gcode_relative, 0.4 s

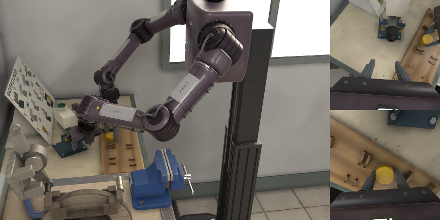R 432 -182 828, 1 0 -100, 61 -79 0, 51. L 546 28 930, 21 -42 -88, -89 -46 0, 56. Base. Camera 422 1439 1880, -12 -86 -49, -99 13 2

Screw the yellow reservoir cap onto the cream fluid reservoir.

T1 G91 G1 X0.4 Y-0.2 Z68.1 A-0.5 B0.2 C9.1 S40.9
